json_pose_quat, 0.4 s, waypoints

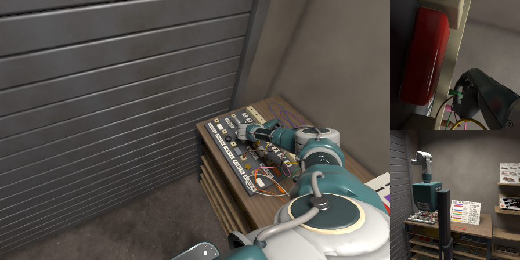R 383 -631 920, -66 -63 -41, 63 -76 15, 0, tips 13 35 105, 19 56 108, 6 45 63, -10 43 56, -22 41 51. Base. Head -25 52. Camera 119 -34 1593, 56 -26 -79, -42 -91 0
{"arm": {"position": [0.383, -0.631, 0.920], "rotation": [0.242, 0.803, 0.249, -0.484], "gripper": 0.000, "thumb": [0.013, 0.035, 0.105], "index": [0.019, 0.056, 0.108], "middle": [0.006, 0.045, 0.063], "ring": [-0.010, 0.043, 0.056], "little": [-0.022, 0.041, 0.051]}, "base": [0.000, 0.000, 0.000], "head": [-0.437, 0.906]}

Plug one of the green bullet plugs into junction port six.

{"arm": {"position": [0.384, -0.632, 0.921], "rotation": [0.240, 0.802, 0.252, -0.485], "gripper": 0.014, "thumb": [0.018, 0.026, 0.107], "index": [0.017, 0.066, 0.108], "middle": [0.007, 0.044, 0.072], "ring": [-0.010, 0.040, 0.065], "little": [-0.021, 0.040, 0.057]}, "head": [-0.436, 0.906]}
